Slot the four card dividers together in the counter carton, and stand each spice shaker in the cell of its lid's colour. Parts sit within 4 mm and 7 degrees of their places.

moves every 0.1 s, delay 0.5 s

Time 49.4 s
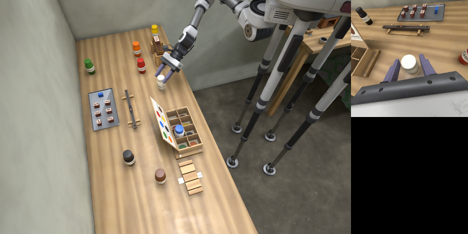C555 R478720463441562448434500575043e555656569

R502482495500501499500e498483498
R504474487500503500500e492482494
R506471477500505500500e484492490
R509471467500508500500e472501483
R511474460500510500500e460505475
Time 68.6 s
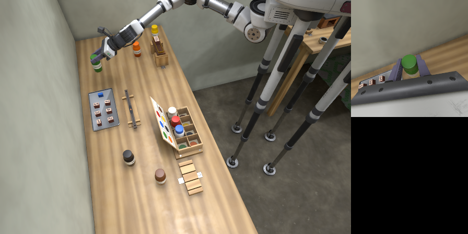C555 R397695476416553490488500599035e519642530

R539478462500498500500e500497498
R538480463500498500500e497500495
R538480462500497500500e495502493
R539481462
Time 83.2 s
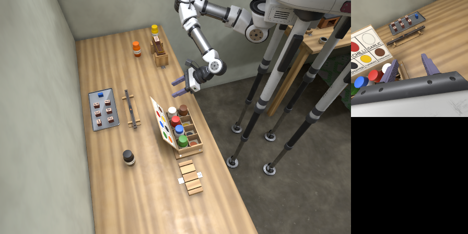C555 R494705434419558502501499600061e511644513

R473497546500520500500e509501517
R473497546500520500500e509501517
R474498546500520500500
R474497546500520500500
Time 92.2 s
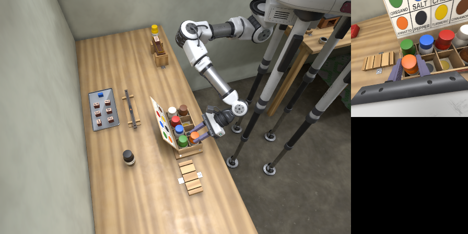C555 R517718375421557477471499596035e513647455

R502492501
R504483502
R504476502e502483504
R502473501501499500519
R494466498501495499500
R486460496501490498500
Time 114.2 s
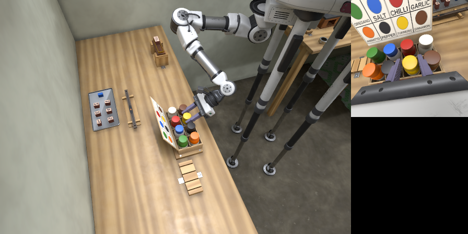C555 R509718401422558477471498596042e507650483

R511468504500500500540
R518463506501500500540e505479500
R524459508501500500540e506477498
R527457508500500501540
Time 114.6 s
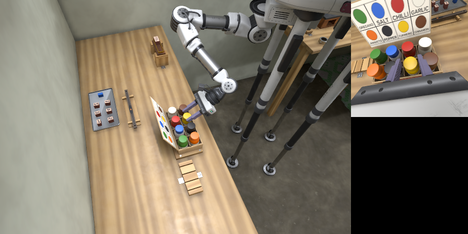C555 R510713401422558477471499596042e507649484

R525461508500501501526
R521467507
R516475505500500500500
R511483503
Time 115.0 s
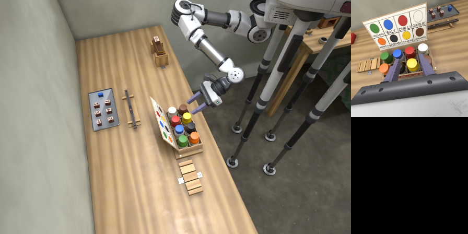C555 R516699403422558477471498596056e508642486

R506491501
hold
R500500500
hold
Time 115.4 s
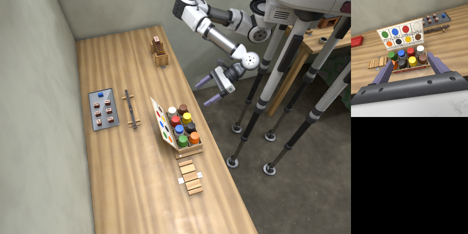C555 R526684406422558477471498596089e510634484

hold
hold
hold
hold
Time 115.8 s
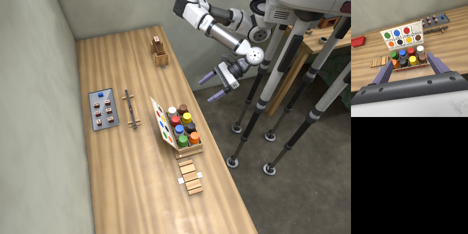C555 R528680406422558477471498596089e511632484

hold
hold
hold
hold
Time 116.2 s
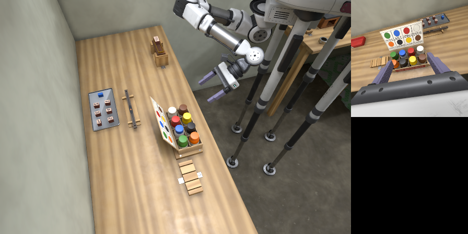C555 R528680406422558477471498596089e511632484

hold
hold
hold
hold
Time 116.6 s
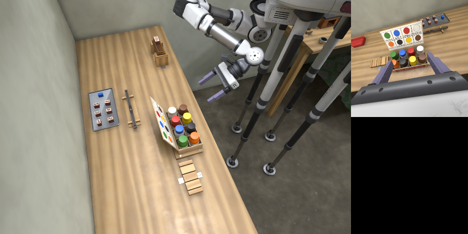C555 R528680406422558477471498596089e511632484

done
